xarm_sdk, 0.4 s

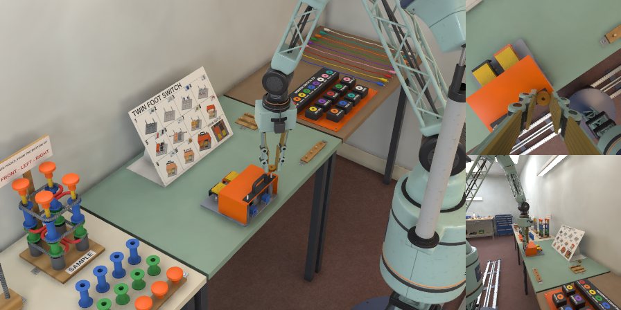R 539 139 153, 2 0 -100, -68 -73 -1, 28. Base. Camera -326 1623 1443, 46 -66 -59, -82 -57 1
arm.set_servo_cartesian([539.2, 138.9, 153.4, -179.6, -0.8, -42.8])
arm.set_gripper_position(136)
base.move(0.0, 0.0, 0.0)

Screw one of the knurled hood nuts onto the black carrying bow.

arm.set_servo_cartesian([539.2, 139.2, 149.5, -179.5, -0.2, -42.3])
arm.set_gripper_position(0)
base.move(0.0, 0.1, 0.0)
